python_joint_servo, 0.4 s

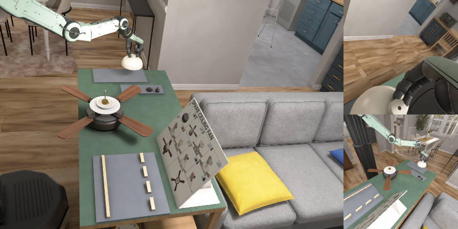R joints -26 47 44 -7 -55 12, 791 345 161, 0 0 -100, 96 27 0, 26, tips 19 34 148, 31 78 149, 8 79 149, -13 51 67. Torso joints 804. Base. Camera 172 -1248 1014, 43 68 -60, 89 -42 16
arm.servo_j([-0.455, 0.823, 0.774, -0.130, -0.964, 0.217])
arm.gripper.move(0.026)
arm.move_thumb(0.019, 0.034, 0.148)
arm.move_index(0.031, 0.078, 0.149)
arm.move_middle(0.008, 0.079, 0.149)
arm.move_ring(-0.013, 0.051, 0.067)
torso.move(0.804)
base.move(0.000, 0.000, 0.000)

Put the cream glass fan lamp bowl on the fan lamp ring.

arm.servo_j([-0.448, 0.724, 0.980, -0.134, -1.015, 0.222])
arm.gripper.move(0.011)
arm.move_thumb(0.022, 0.055, 0.142)
arm.move_index(0.029, 0.069, 0.146)
arm.move_middle(0.007, 0.069, 0.146)
